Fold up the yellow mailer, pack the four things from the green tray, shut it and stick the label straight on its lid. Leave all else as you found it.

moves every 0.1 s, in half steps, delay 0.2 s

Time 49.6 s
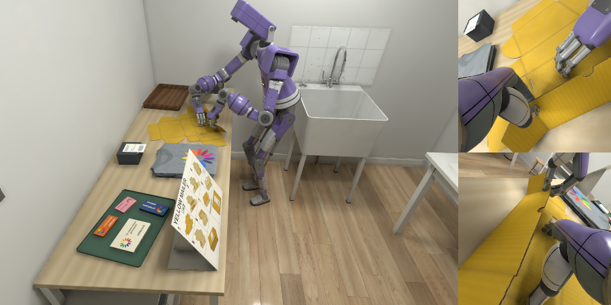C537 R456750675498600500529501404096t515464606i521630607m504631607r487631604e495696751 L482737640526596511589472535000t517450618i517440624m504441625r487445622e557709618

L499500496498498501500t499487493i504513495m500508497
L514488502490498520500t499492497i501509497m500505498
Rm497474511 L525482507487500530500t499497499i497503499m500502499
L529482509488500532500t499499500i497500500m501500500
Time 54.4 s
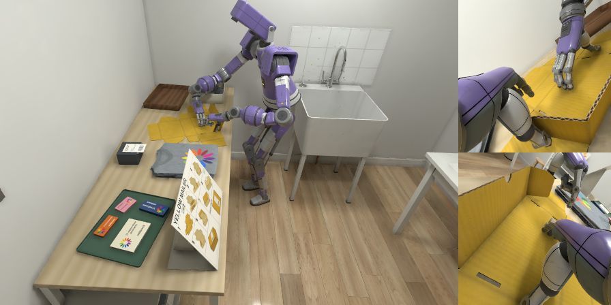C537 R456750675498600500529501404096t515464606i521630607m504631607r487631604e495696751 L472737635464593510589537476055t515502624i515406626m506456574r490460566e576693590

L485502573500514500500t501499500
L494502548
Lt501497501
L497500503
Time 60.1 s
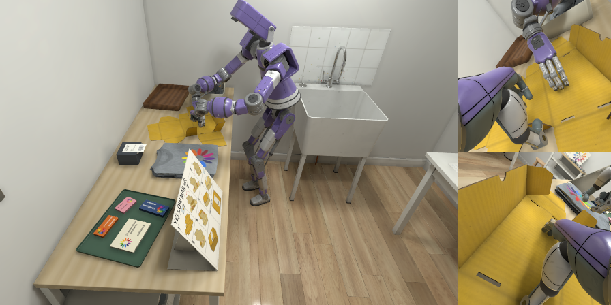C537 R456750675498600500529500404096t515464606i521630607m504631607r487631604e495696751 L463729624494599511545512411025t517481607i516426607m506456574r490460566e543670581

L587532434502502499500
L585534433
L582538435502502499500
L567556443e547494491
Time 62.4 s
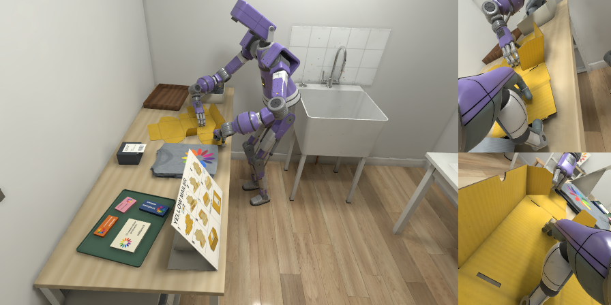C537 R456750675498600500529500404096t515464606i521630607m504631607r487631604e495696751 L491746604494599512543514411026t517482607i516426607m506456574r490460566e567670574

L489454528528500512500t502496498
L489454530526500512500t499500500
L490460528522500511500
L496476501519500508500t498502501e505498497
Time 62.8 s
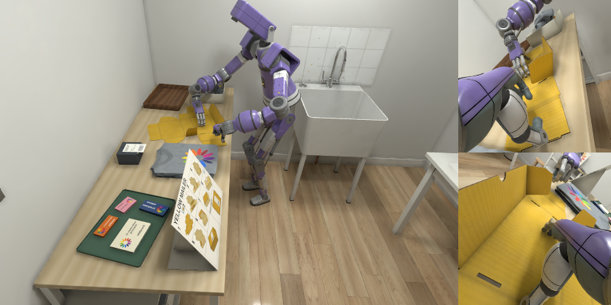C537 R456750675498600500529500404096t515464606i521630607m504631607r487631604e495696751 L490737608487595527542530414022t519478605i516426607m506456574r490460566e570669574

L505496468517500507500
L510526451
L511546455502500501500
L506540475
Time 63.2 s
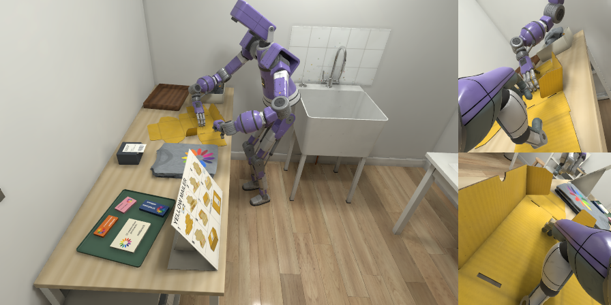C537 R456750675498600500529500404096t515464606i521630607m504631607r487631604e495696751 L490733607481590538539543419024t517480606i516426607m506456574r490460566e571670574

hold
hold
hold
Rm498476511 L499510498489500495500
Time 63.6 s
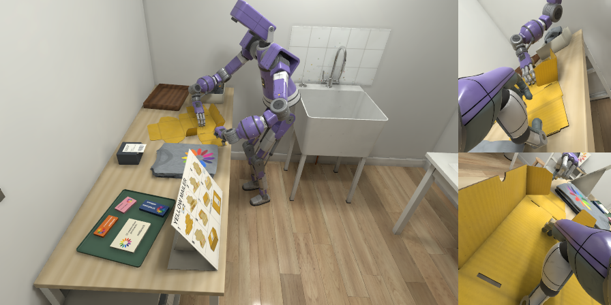C537 R456750675498600500529500404096t515464606i521630607m504631607r487631604e495696751 L492739603481590538539543419024t517480606i516426607m506456574r490460566e570673575

L499518498478500489500
L498522499473500486500
L498524499473500486500
L498524499474500488500
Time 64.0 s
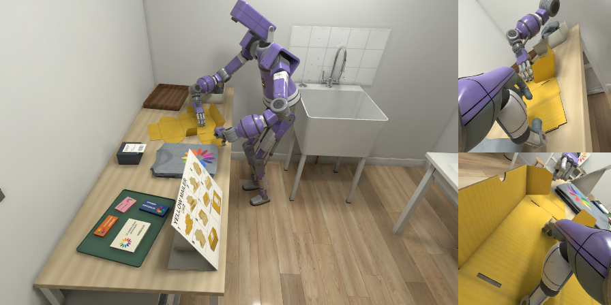C537 R456750675498600500529501404096t515464606i521630607m504631607r487631604e495696751 L492741602486595529541532415024t517480606i516426607m506456574r490460566e569671574

L496526501480500490500
L497532503487500494500
L496534505
L498524508
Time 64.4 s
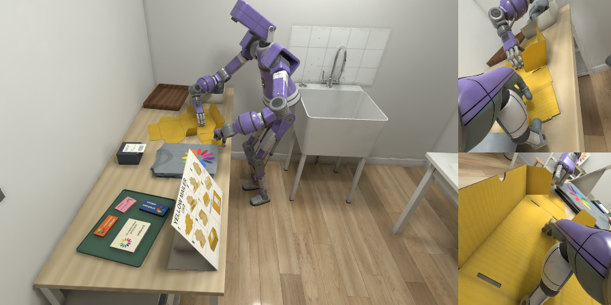C537 R456750675498600500529501404096t515464606i521630607m504631607r487631604e495696751 L492747602494599513543515411024t517480606i516426607m506456574r490460566e567671574

L493510510
L492504514
L494504513t500501500e494496500
L495504511
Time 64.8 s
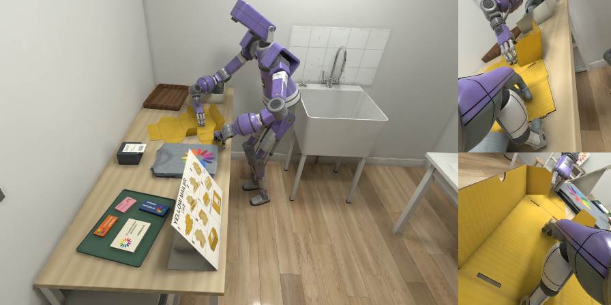C537 R456750675498600500529501404096t515464606i521630607m504631607r487631604e495696751 L492750603494599512543513411024t516480606i516426607m506456574r490460566e566672575

Rm497476511
Lt500498500
hold
L496504507t501497500
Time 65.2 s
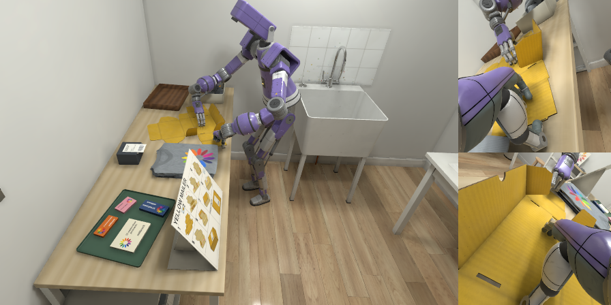C537 R456750675498600500529501404096t515464606i521630607m504631607r487631604e495696751 L491750604494599511543513411027t516483607i516426607m506456574r490460566e566671575

L496498505
L497490503t502497499
L497482503t502496499
L496478505
L495472509506500502500t502496498
L495466511513500504500
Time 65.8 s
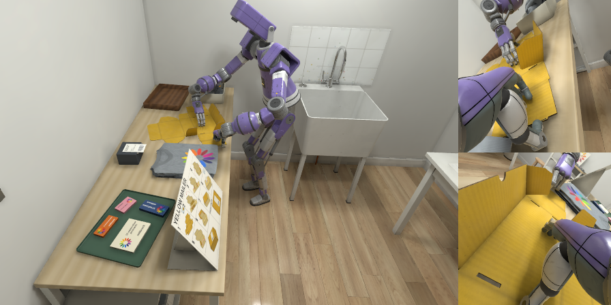C537 R456750675498600500529500404096t515464606i521630607m504631607r487631604e495696751 L491747604494599512543513411026t516482607i516426607m506456574r490460566e566670574

L492458519522500509500t502496498
L489454528528500512500t502496498
L489456530526500512500t499501501
L490460528522500511500t498502501
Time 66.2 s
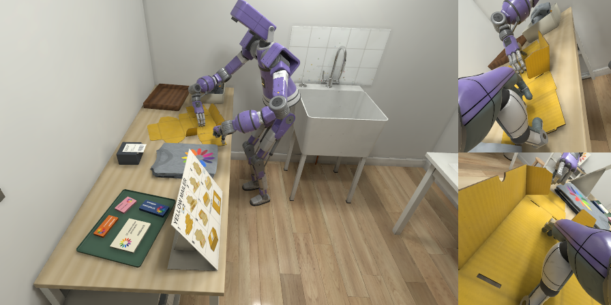C537 R456750675498600500529500404096t515464606i521630607m504631607r487631604e495696751 L490740607489597522542525413023t518479605i516426607m506456574r490460566e569669574

L496476499519500508500
L506496464515500506500
L511526449
L511548455
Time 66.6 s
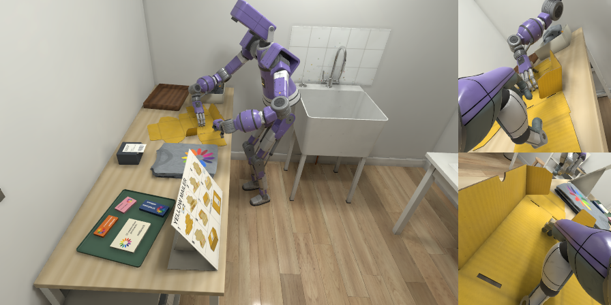C537 R456750675498600500529500404096t515464606i521630607m504631607r487631604e495696751 L490733608482591537539541418024t517480606i516426607m506456574r490460566e571670574

L506540475
L501518490
Le497492495
hold
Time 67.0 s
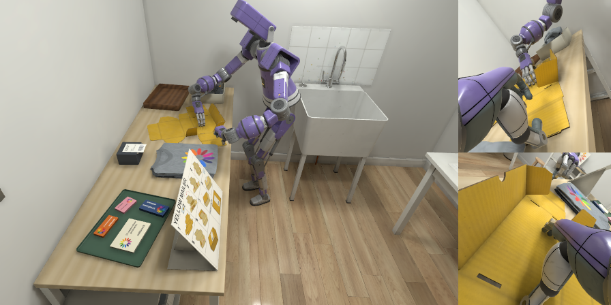C537 R456750675498600500529500404096t515464606i521630607m504631607r487631604e495696751 L492739603481590539539543419024t517480606i516426607m506456574r490460566e570673576

hold
hold
L498510499489498495500
L498518499478498489500
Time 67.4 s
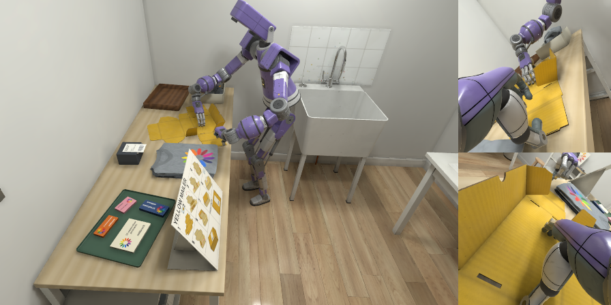C537 R456750675498600500529500404096t515464606i521630607m504631607r487631604e495696751 L492739602481591538539542418024t517480606i516426607m506456574r490460566e569672575

L498522499473500486500
L498522499473500486500
L498524501477500487500
L498526501480500490500
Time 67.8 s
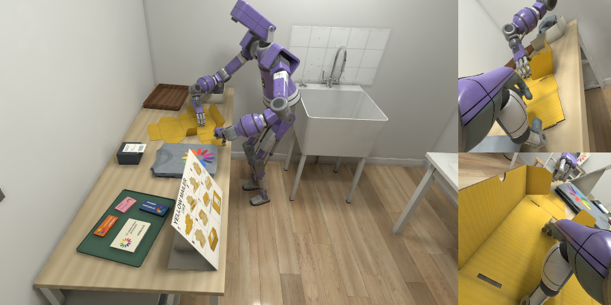C537 R456750675498600500529500404096t515464606i521630607m504631607r487631604e495696751 L492743602489597522543524413024t517480606i516426607m506456574r490460566e569670574

L495532503487500494500
L496534505
L495524509
L495510511
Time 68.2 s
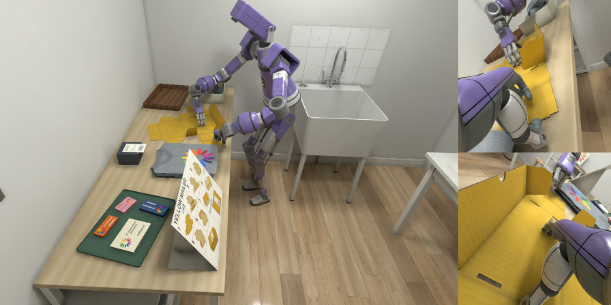C537 R456750675498600500529501404096t515464606i521630607m504631607r487631604e495696751 L492749602494599512544514411024t517480606i516426607m506456574r490460566e566671575

L494504513
L494504513t500501501
L495504511
hold
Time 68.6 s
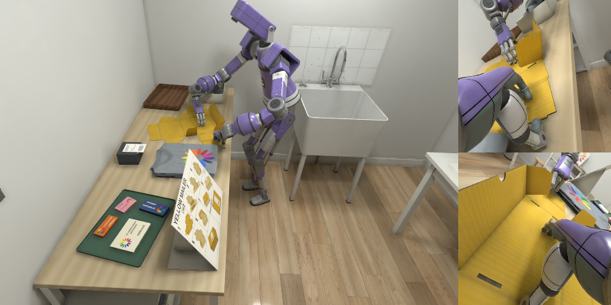C537 R456750675498600500529501404096t515464606i521630607m504631607r487631604e495696751 L492750603494599512544513411025t516481606i516426607m506456574r490460566e566672575

hold
L496498505t500498500
L497490503
L497482503t501497499
L497478503502500501500
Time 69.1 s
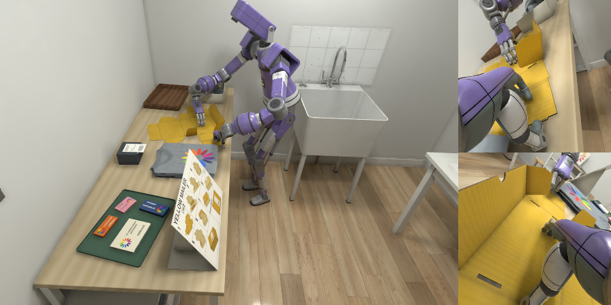C537 R456750675498600500529500404096t515464606i521630607m504631607r487631604e495696751 L491750604494599512544513411027t516482607i516426607m506456574r490460566e566671575

L496472507506500502500
L495466511513500506500t502497498
L492458519522500511500t502496498
L490454526528500512500
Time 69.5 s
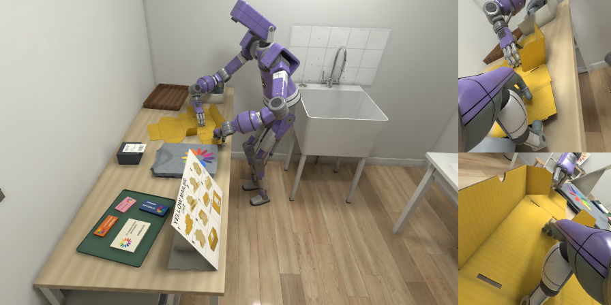C537 R456750675498600500529500404096t515464606i521630607m504631608r487631604e495696751 L491745604493599514543515411026t516482607i516426607m506456574r490460566e568669574

Rm498478511 L487454536526500512500e506496500
L487460530522500509500t499500500
L496476499519500508500t499502501
L508498467517500507500t499502501
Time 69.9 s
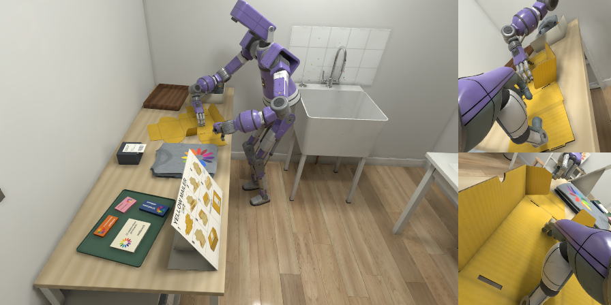C537 R456750675498600500529501404096t515464606i521630607m504631608r487631604e495695751 L489735611485594530541534415023t518479605i516426607m506456574r490460566e570668574

L511524449
L511546455502500501500
L506538473
Rm498477511 L501516490
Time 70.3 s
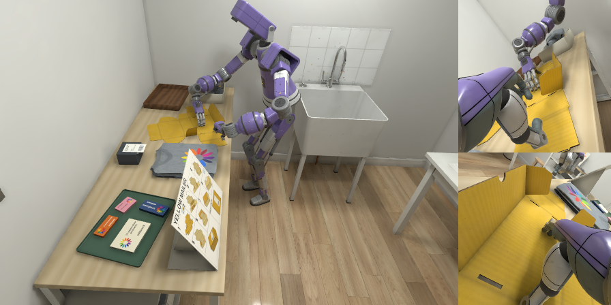C537 R456750675498600500528500404096t515464606i521630607m504631608r487631604e495696751 L491736605481590538540543419024t517480606i516426607m506456574r490460566e570672575

hold
L498502499
L496504499499500498500
L496510499489500495500
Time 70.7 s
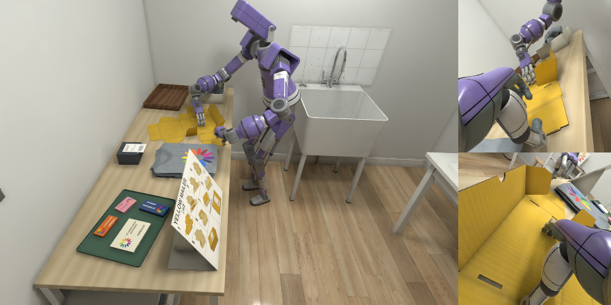C537 R456750675498600500528500404096t515464606i521630607m504631608r487631604e495696751 L492739603481591538540542419024t517480606i516426607m506456574r490460566e570672575

L498518499478500489500
Rm498476511 L500522500473498486500
L500524500473498486500
L498524499476500489500
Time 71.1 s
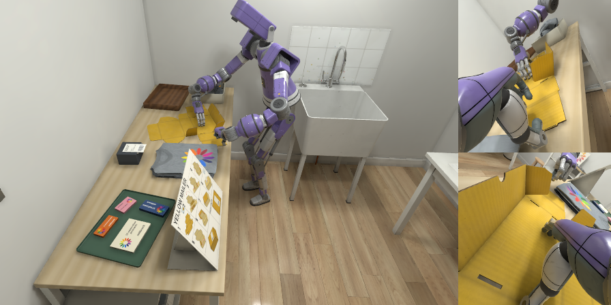C537 R456750675498600500528500404096t515464606i521630607m504631608r487631604e495696751 L492742602487596526543529414024t517480606i516426607m506456574r490460566e570671575

L498526501480500490500
L495532503487500494500
L496534507e486510504
L495524509
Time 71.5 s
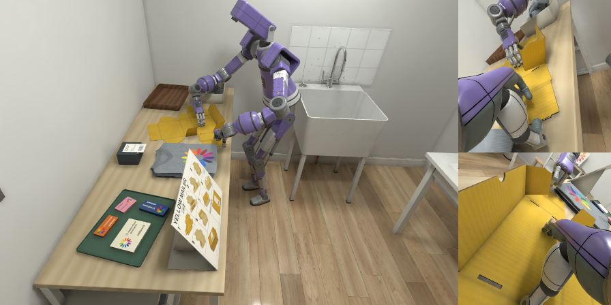C537 R456750675498600500528500404096t515464606i521630607m504631608r487631604e495696751 L492748602494599513544514411024t517480606i516426607m506456574r490460566e567670575

L493508510
L494504513
L494504513
hold
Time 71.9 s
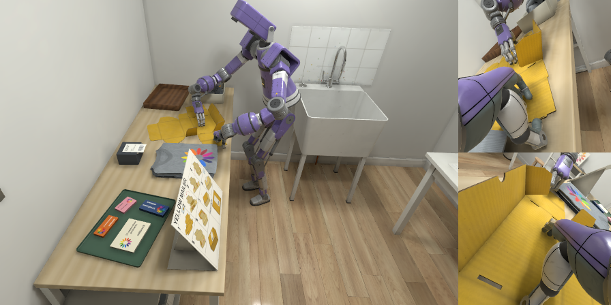C537 R456750675498600500528500404096t515464606i521630607m504631608r487631604e495696751 L492750604494599512544513411025t517481606i516426607m506456574r490460566e566671575

Lt500499500
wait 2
R500514513 L498504501t500498500
R498496512m498477511 L499504498
R492494512518498501500 L498504501
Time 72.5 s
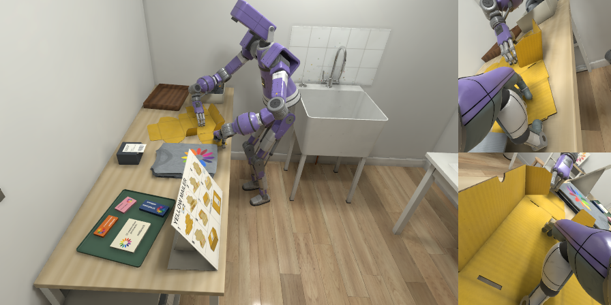C537 R456750675498600500528500404096t515464606i521630607m504630608r487631604e495696751 L492750604494599511544513411026t516482607i516426607m506456574r490460566e566671575

R488502511513496500500m500483506 L497502510t500499500
R485506508508496500500m501489504 L495502515
R485508508506496500500m501494502 L494502515
R489518507m501498501 L494500507
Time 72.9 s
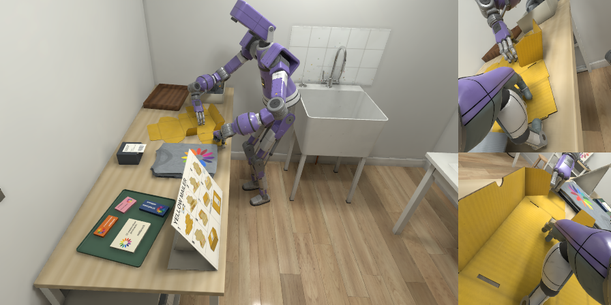C537 R454747676498600504530504405096t515464606i521630607m502615615r487631604e493694751 L491750605494599512544513411025t516481606i516426607m506456574r490460566e566671575

R496530505m500502500 L491496495
R501540504m499506499 L480490484
R501546504m498510498 L469490478
R503544503m498511498 L475496484t500501500
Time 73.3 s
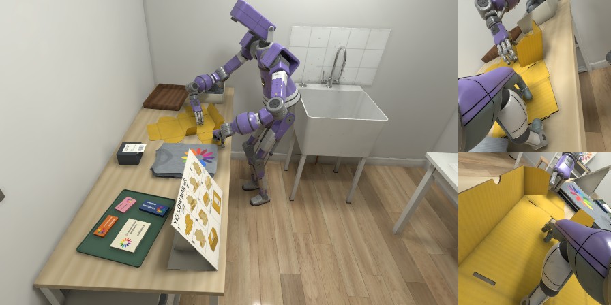C537 R452748677498600502532503405096t515464606i521630607m505614613r487631604e493694750 L490749605494599512544514411024t517480606i516426607m506456574r490460566e564672575

Rm497512499 L487500494
Rm496513500
Rm497509502
Rm497508503
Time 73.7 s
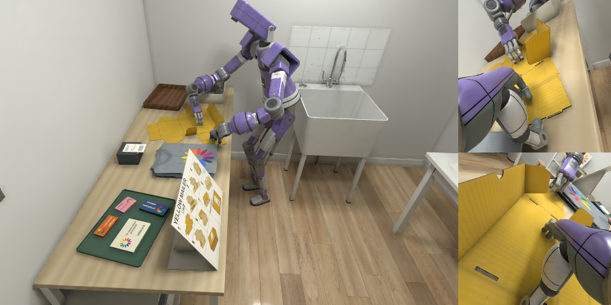C537 R452750677498600500531500405096t515464606i521630607m505625606r487631604e494695750 L486748603494599512544514411025t517481606i516426607m506456574r490460566e562672576

Rm497505504 L499502498
Ri501499501m498499505 L499502496
Ri501499502m499495506 L501502496
hold
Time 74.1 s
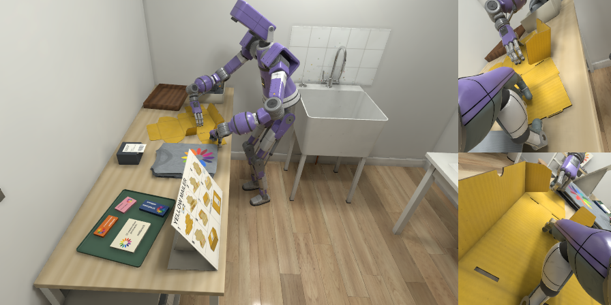C537 R452751677499600501531501405096t515463606i520631605m502640605r487631604e493695749 L486748603494599512544514411025t517481606i516426607m506456574r490460566e562672576

Ri501498502m500492506 L499502498
Rt501501501i501498502m501490507
Rm501489507
Ri501498502m501487507 L499506498
Rm501485507 L499516498500498500500
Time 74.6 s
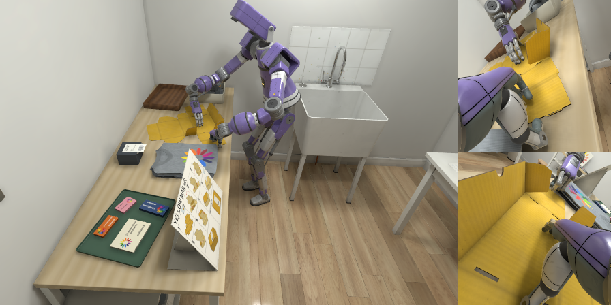C537 R452751677499600500531501405096t515463606i521631606m502640605r487631604e493695749 L486748602494599512544514411025t517481606i516426607m506456574r490460566e562672576

Ri501498502m501483507 L499518502500496500500
Ri501498502m502481507 L498512508
Rt500501502m502481508 L495504511
Ri501498502m502481508 L493504515
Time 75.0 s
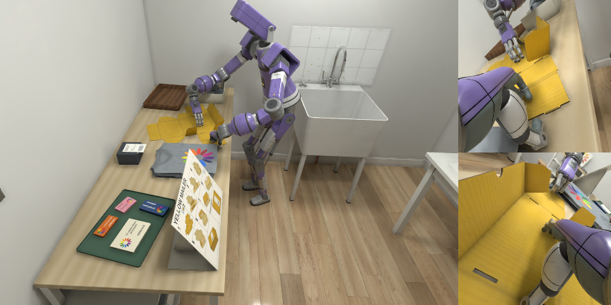C537 R452751676499600500531501405096t515463606i521630607m503637605r487631604e493695749 L486750602493599512546514412025t517481606i516426607m506456574r490460566e562673576

Rm502481508 L494504513
hold
Rm502481508
Rt500501500i501499501m502481509 Lt501499500
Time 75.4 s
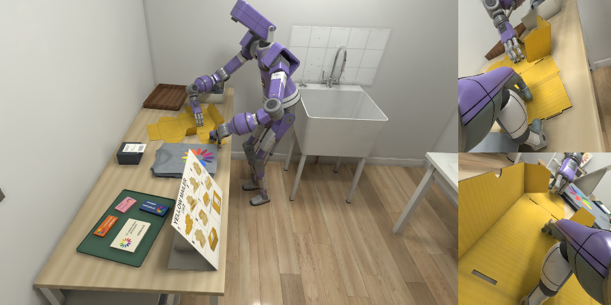C537 R452751676499600500531501405096t515464607i521629608m503633606r487631604e493695749 L485750605493599512546514412025t516481606i516426607m506456574r490460566e562673577

hold
Rm501481509 L499500502
Ri501500500m501481509 L499494502
Rm501480510 L499486504
L497480503
Ri500501500 L496476505504500501500
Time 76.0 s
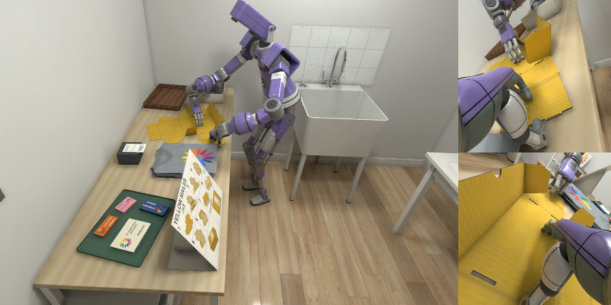C537 R452751676499600500531500405096t516464606i522629608m504632606r487631604e493695749 L485749605493599512546514412025t517481607i516426607m506456574r490460566e562673576

Rt499501500m501480510 L496470507508500502500e502486492
Ri500501499m501480510 L494462513515500506500
Ri500501499m501480511 L492454521524500511500
Rm501480511 L489452530527500514500
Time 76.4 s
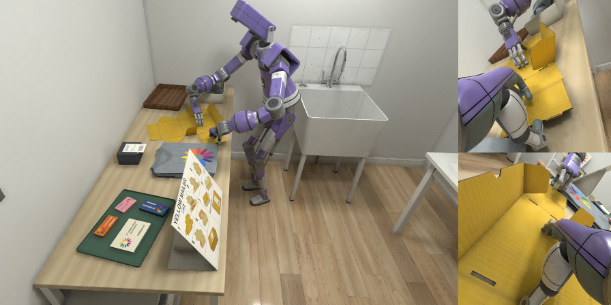C537 R452751676499600500531500405096t515464606i522629608m504631607r487631604e493695749 L485743606491598517545519413026t517482607i516426607m506456574r490460566e563670575

R503528511t500499500m501480511 L486456540524500511500t501497499
L491468522520500510500
L502486486521500508500
L511510455515500506500t499499500
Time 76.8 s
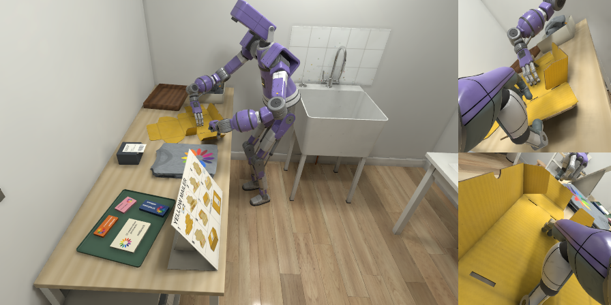C537 R452750676499600499531500405096t515464606i522630607m504631607r487631604e494695749 L483733612483593532543536417024t517480606i516426607m506456574r490460566e566671575

L515540448t499501500
L511546462500500500500
Rm501479510 L506528481
hold
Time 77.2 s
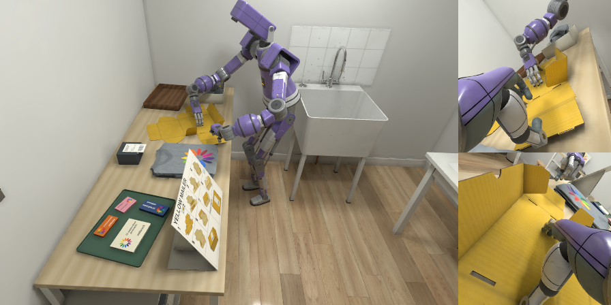C537 R452750676499600499531499405096t515463606i522630607m504631608r487631604e494695749 L486738603480590538542543420024t517480606i516426607m506456574r490460566e566675577

Rm500478510 L498502499
hold
L499520502495500496500
L503552503489500495500e489510507
L502556513e487514509
